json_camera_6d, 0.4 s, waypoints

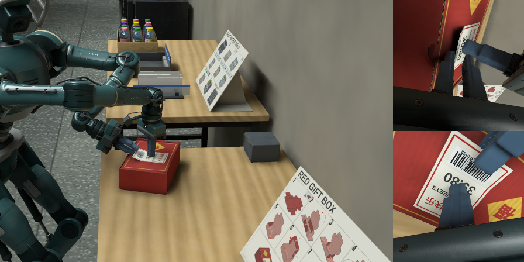R -157 77 1805, -4 91 41, -59 -35 73, 0. L -216 66 1809, 87 49 7, 47 -78 -41, 12. Base. Camera 1682, 4 -91 -41
{"right": {"position": [-0.157, 0.077, 1.805], "rotation": [-0.805, 0.207, -0.556, -0.592, -0.351, 0.726], "gripper": 0.000}, "left": {"position": [-0.216, 0.066, 1.809], "rotation": [0.141, -0.391, 0.910, 0.470, -0.782, -0.409], "gripper": 0.012}, "base": [0.000, 0.000, 0.000]}

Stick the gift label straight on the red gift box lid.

{"right": {"position": [-0.157, 0.073, 1.803], "rotation": [-0.800, 0.205, -0.564, -0.599, -0.344, 0.723], "gripper": 0.000}, "left": {"position": [-0.217, 0.019, 1.862], "rotation": [0.055, -0.253, 0.966, 0.724, -0.656, -0.213], "gripper": 0.012}, "base": [0.000, 0.000, 0.000]}
